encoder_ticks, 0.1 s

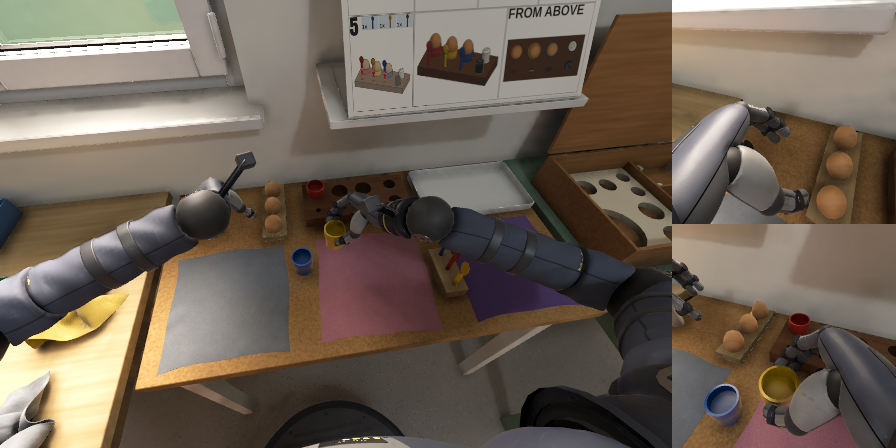R joints 35 49 -56 120 -146 46 -105, 499 -80 103, 4 59 -81, 100 3 7, 40, tips 15 18 124, 23 73 125, 6 73 125, -10 42 56, -22 42 51. L joints 55 37 -71 111 14 -84 117, 592 120 123, 37 -34 -86, -76 -64 -8, 64, tips 15 -7 124, 24 -86 125, 6 -86 125, -9 -40 66, -21 -39 60. Torso joints 665. Base. Head -10 52. Camera 124 -13 609, 61 -11 -79, -17 -98 0
2449,2609,1410,3408,385,2576,857,40,15,18,124,23,73,125,6,73,125,-10,42,56,-22,42,51,2673,2472,1236,3313,2211,1098,3381,64,15,-7,124,24,-86,125,6,-86,125,-9,-40,66,-21,-39,60,665,0,0,2048,1934,2640

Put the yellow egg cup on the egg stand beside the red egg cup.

2466,2583,1428,3357,366,2603,884,26,16,33,121,23,66,124,6,66,123,-10,42,56,-21,41,52,2673,2472,1236,3313,2211,1098,3381,64,15,-6,124,24,-86,125,6,-86,125,-10,-40,66,-21,-39,60,665,0,0,2048,1934,2640
